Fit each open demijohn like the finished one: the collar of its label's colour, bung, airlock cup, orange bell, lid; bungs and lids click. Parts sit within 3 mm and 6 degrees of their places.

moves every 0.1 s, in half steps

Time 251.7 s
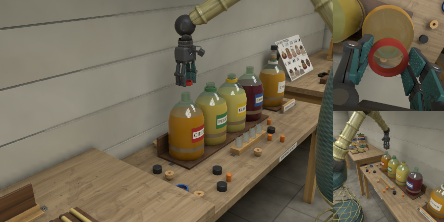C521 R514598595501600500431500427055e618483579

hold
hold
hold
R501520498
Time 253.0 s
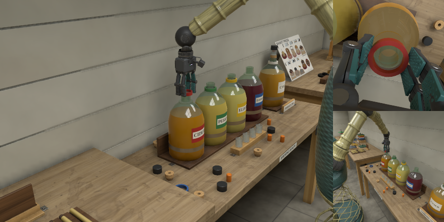C521 R514609595500600500431500427055e614486580

R500516500
R500532500e490514510
R498538499e489516511
R498530499500500500514
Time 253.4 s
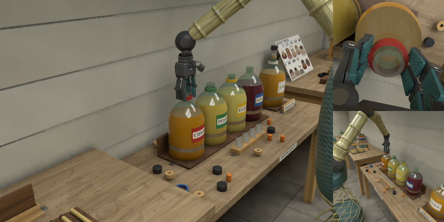C521 R514614595501600500431500427055e612489581

R501516498
hold
hold
hold
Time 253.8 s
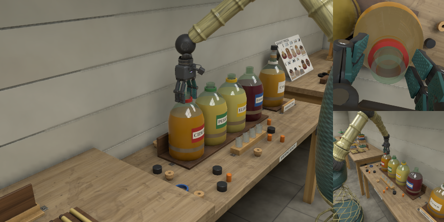C521 R514617595501600500431500427069e611489582

hold
R500480500
R500460500
R500450497
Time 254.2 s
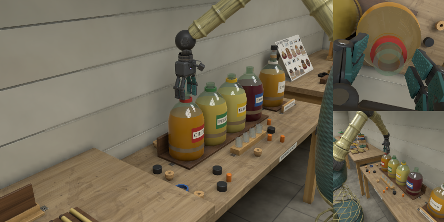C521 R514611595501600500431500427069e613488581

R499450492
R495452468
R492458443
R487474416
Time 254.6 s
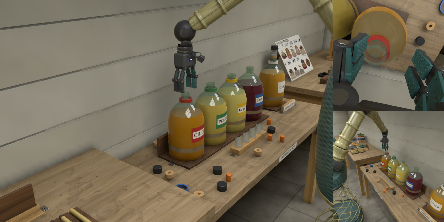C521 R513601587500600500431500427069e616483576

R485498402500500500507e483488454
R484524401e473496456
R484544406e463504456
R487558413
